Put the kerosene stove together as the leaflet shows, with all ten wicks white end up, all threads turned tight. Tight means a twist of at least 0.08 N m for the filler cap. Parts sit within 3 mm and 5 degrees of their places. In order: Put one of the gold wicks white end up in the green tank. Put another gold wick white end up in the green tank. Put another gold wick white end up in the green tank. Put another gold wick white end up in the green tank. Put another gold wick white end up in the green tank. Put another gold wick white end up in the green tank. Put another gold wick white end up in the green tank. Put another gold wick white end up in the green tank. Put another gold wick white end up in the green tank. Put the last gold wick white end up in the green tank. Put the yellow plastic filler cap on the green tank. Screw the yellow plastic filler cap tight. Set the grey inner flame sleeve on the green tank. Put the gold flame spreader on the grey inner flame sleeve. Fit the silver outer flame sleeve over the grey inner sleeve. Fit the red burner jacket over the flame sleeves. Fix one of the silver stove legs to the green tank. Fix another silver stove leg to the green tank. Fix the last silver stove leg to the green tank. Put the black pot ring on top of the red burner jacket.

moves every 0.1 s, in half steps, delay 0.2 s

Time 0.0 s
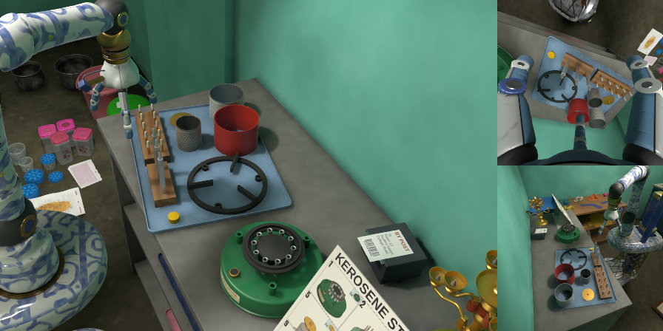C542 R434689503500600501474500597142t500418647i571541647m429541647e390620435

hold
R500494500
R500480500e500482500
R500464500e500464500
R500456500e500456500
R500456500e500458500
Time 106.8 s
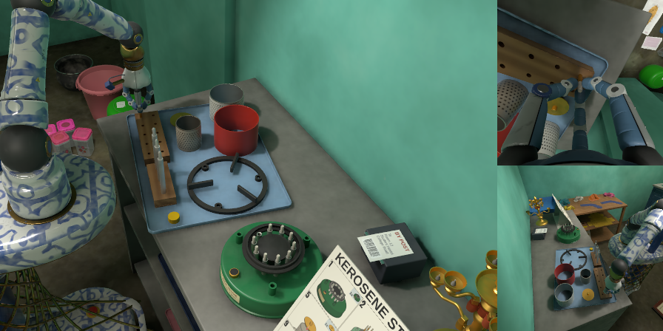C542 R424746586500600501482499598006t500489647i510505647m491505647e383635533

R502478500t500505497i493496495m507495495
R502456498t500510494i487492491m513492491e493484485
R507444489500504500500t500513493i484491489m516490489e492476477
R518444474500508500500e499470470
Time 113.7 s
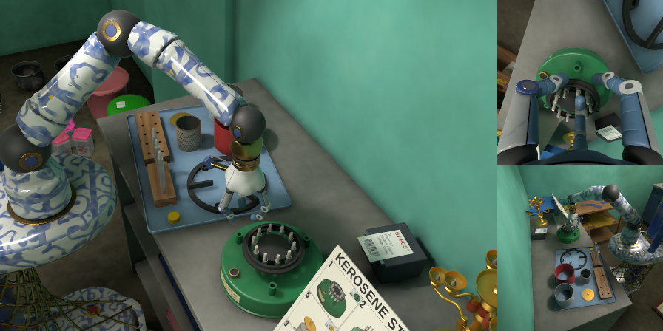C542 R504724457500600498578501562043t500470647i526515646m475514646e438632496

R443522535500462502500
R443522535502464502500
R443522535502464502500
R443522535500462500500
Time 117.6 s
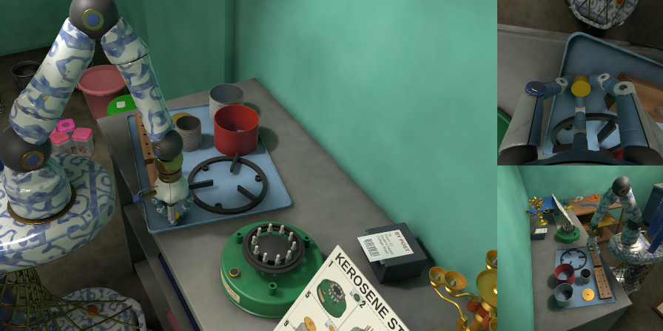C542 R461760483500600501492499600028t500479647i520512647m481511647e428624496

Rt500509496i488493494m513492494
R500498500m512492494
R500484500
R502466498i489494495
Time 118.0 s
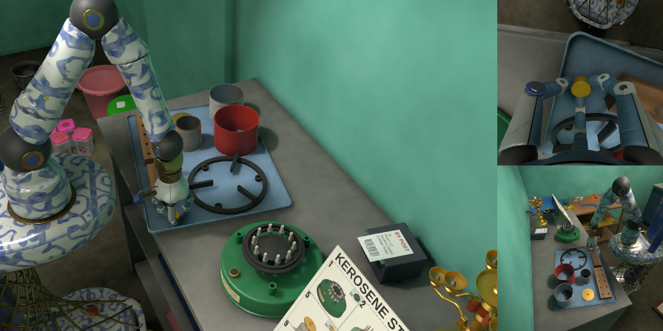C542 R461760483500600501492499600025t500481646i519511646m482511647e428624496

R507446491500506500500
R514434481500514502500
R527434465498522502500
R538442450498530500500
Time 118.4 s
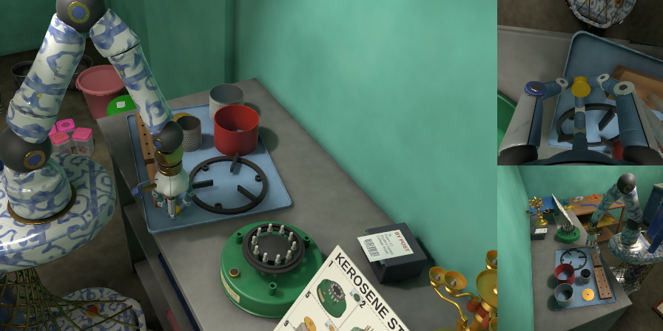C542 R463749481500600501497499600025t500480646i518511646m481510647e420619495

R543452444500534500500
R543462442500536500500
R543468444498536500500
R541472444498534500500e526516504
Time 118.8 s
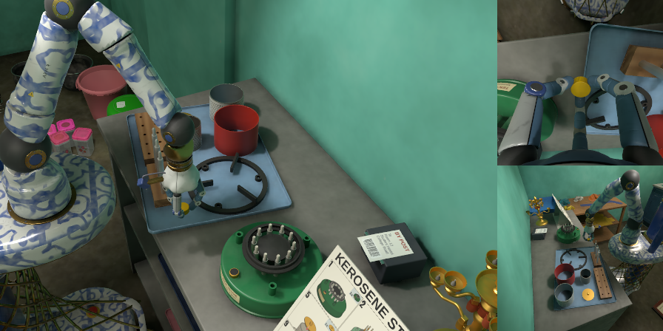C542 R472738469500600501521499598025t500480646i518511646m481510647e419617492

R541476444500534500500
R543478444500536500500
R543478442498536500500
R541480444500534498500
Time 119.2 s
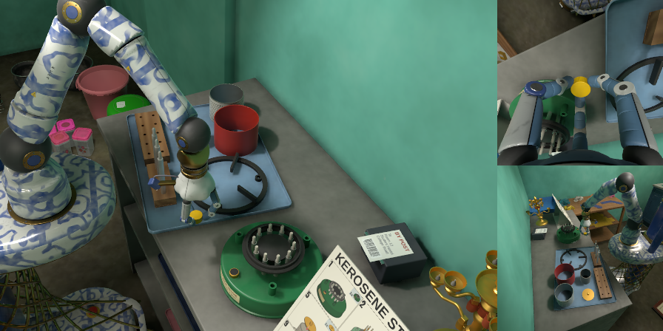C542 R481732457500600501546500589025t500480646i518511646m481510647e426621491

R541480446500534498500
R541478444500536500500
R543478444500536500500e541530490
R541480444498534500500
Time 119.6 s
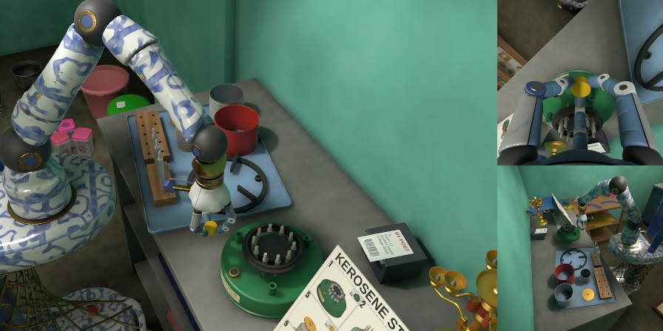C542 R490728445500600501568500573025t500480646i518511646m481510647e434626488

R541484446498534498500
R539488448500532498500
R530500457500526500500
R521510470500518500500
